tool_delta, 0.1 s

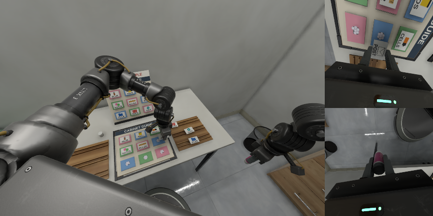R 418 532 174, 0 100 0, -87 -1 -48, 25. L 6 585 326, 0 100 1, -32 0 95, 37. Base. Head 16 47. Camera 636, 0 73 68, 100 0 0

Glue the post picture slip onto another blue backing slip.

R501500500500500500475 L531499516500500499496 B500500500
